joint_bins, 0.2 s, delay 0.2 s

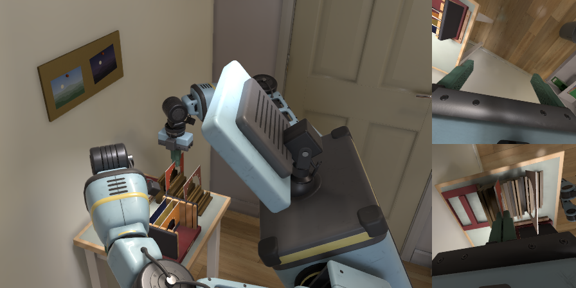R joints -18 112 46 102 104 -83 -45, 477 -433 956, 1 1 -100, -95 30 0, 1. L joints 141 18 -88 81 -71 102 -115, 523 66 1090, 0 0 -100, 0 100 0, 110. Torso joints 375. Base. Camera 267 721 1770, 5 -84 -53, -100 -8 3

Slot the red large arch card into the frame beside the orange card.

134 130 130 127 133 121 128 0 128 128 128 128 128 128 128 255 128 128 128 128
